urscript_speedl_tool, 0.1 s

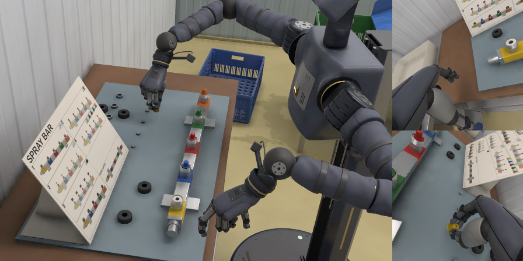R -85 982 1553, 0 100 0, -38 0 -92, 7, tips 15 35 124, 23 57 126, 6 57 125, -10 42 56, -22 41 51. L 120 910 906, 0 100 0, 98 0 22, 92, tips 15 7 124, 24 -100 125, 6 -100 125, -10 -40 66, -21 -39 60. Camera 1063, 3 57 82, 100 -5 0

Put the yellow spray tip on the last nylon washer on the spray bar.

speedl(in_tool([0.126, 0.194, -0.040, 0.00, 0.00, 0.00]), a=5) # right
rq_move(255) # right
set_thumb([0.000, 0.000, 0.000]) # right
set_index([0.000, 0.000, 0.000]) # right
set_middle([0.000, 0.000, 0.000]) # right
set_ring([0.000, 0.000, 0.000]) # right
set_little([0.000, 0.000, 0.000]) # right
speedl(in_tool([0.000, 0.000, 0.000, 0.00, 0.00, 0.00]), a=5) # left
rq_move(10) # left
set_thumb([0.000, 0.000, 0.000]) # left
set_index([0.000, 0.000, 0.000]) # left
set_middle([0.000, 0.000, 0.000]) # left
set_ring([0.000, 0.000, 0.000]) # left
set_little([0.000, 0.000, 0.000]) # left
